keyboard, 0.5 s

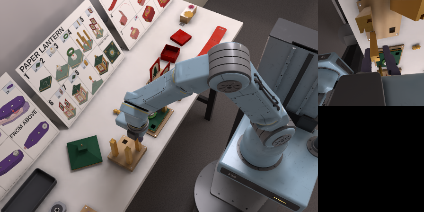R -66 1031 575, 0 100 0, -87 0 50, 25. Camera 1989, 0 82 57, 100 0 0

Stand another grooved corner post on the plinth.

> x17
